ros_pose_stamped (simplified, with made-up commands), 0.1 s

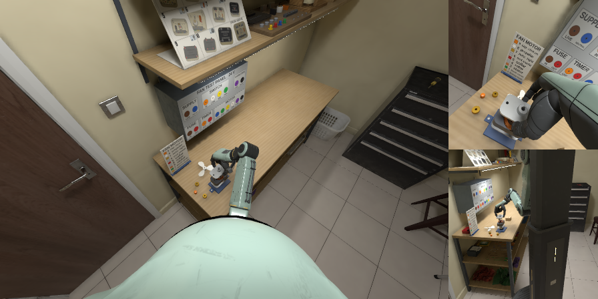R 586 76 160, -10 10 -99, 62 78 2, 33, tips 19 20 149, 20 92 150, 8 54 75, -13 51 67. Base. Head 5 52. Camera 105 7 956, 61 5 -79, 9 -100 0
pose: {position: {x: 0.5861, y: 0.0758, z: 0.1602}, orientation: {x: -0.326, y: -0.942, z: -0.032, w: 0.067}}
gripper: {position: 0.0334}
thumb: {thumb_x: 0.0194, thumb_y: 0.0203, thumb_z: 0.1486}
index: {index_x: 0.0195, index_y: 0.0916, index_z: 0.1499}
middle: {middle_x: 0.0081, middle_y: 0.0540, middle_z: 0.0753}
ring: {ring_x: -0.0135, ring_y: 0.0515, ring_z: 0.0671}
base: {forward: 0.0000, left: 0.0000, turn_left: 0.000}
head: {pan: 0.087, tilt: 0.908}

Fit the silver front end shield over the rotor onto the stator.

pose: {position: {x: 0.5862, y: 0.0758, z: 0.1581}, orientation: {x: -0.327, y: -0.942, z: -0.032, w: 0.066}}
gripper: {position: 0.0183}
thumb: {thumb_x: 0.0206, thumb_y: 0.0391, thumb_z: 0.1456}
index: {index_x: 0.0217, index_y: 0.0732, index_z: 0.1470}
middle: {middle_x: 0.0082, middle_y: 0.0532, middle_z: 0.0759}
ring: {ring_x: -0.0134, ring_y: 0.0506, ring_z: 0.0676}
base: {forward: -0.0001, left: 0.0000, turn_left: 0.000}
head: {pan: 0.089, tilt: 0.908}
